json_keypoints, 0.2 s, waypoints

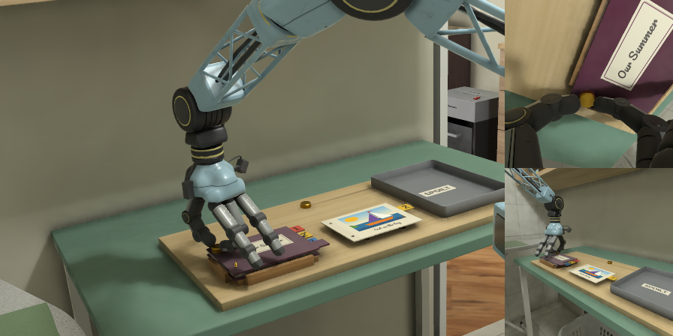R 429 655 55, 0 0 -100, -74 -67 0, 17, tips 0 -24 158, 30 126 155, 0 16 160, -30 126 155. Camera -702 654 574, 95 -6 -31, -10 -99 -9
{"arm": {"points": [429.5, 655.5, 175.4, 442.9, 667.3, 55.3, 415.6, 642.7, 55.5], "thumb": [0.0, -23.6, 157.7], "index": [30.3, 125.8, 155.5], "middle": [0.0, 16.5, 160.4], "ring": [-30.3, 126.4, 155.3]}}

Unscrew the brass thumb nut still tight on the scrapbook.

{"arm": {"points": [429.1, 655.8, 175.1, 430.3, 666.2, 55.0, 428.5, 644.1, 55.1], "thumb": [0.0, -13.8, 152.6], "index": [30.3, 125.5, 155.9], "middle": [0.0, 0.4, 151.4], "ring": [-30.3, 126.6, 155.7]}}
